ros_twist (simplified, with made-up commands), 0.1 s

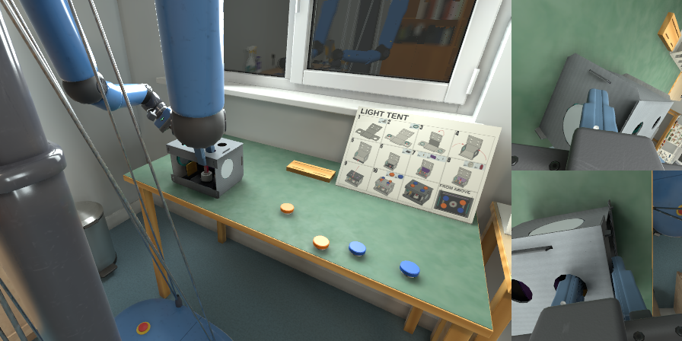R 376 50 136, 16 1 -99, -99 -1 -16, 35. L 486 250 129, 25 -66 -71, 25 -66 71, 0. Base. Camera -240 -523 528, 75 47 -47, 53 -84 2

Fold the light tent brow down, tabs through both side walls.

right_twist: {linear: {x: 0.008, y: -0.004, z: 0.001}, angular: {x: 0.00, y: 0.00, z: 0.00}}
right_gripper: {position: 0.029}
left_twist: {linear: {x: 0.000, y: 0.000, z: 0.000}, angular: {x: 0.00, y: 0.00, z: 0.00}}
left_gripper: {position: 0.000}
cmd_vel: {linear: {x: 0.000, y: 0.000}, angular: {z: 0.00}}
